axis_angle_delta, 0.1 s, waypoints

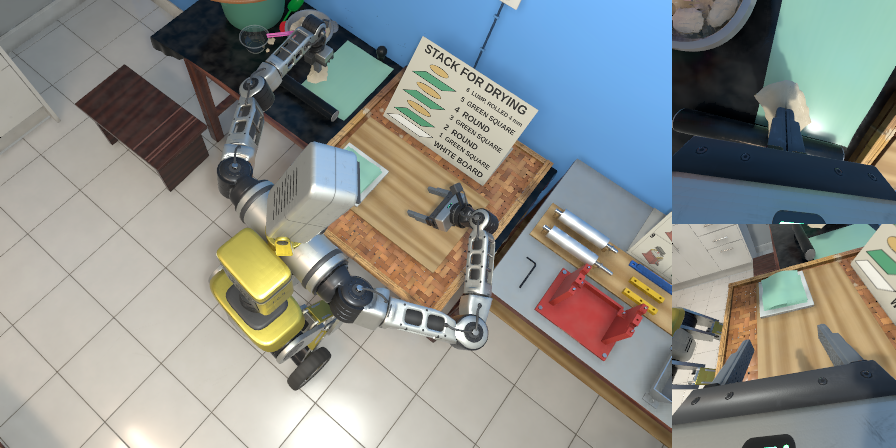R 430 -135 172, -9 82 -56, 99 11 0, 90. L 582 481 85, 11 3 -99, 19 -98 0, 0. Base. Camera -215 -386 1471, 29 26 -92, 73 -68 4

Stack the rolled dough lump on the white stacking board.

right position: -0.1 0.1 0.0; rotation: -0.33 -0.14 -0.93 0.9
left position: 0.0 0.1 0.4; rotation: -0.24 0.90 0.36 0.3
base: 0.0 0.0 0.0
